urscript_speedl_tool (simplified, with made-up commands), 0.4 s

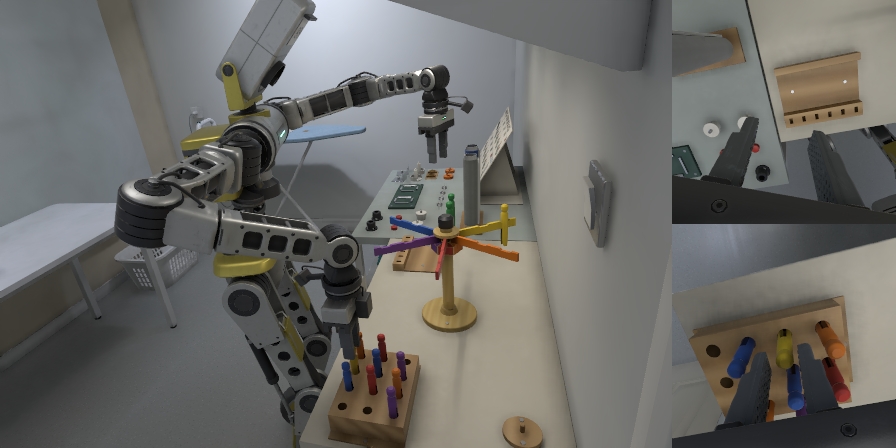R -42 524 630, 0 100 0, 31 0 95, 25. L 241 345 1170, 1 100 0, -68 0 -73, 45. Base. Camera 628, -5 40 91, 99 13 0

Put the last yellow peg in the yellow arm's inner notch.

right: speedl(in_tool([0.000, 0.000, 0.067, 0.00, 0.00, 0.00]), a=5)
right: rq_move(197)
left: speedl(in_tool([0.000, 0.000, 0.000, 0.00, 0.00, 0.00]), a=5)
left: rq_move(152)
set_base([0.000, 0.000, 0.000])
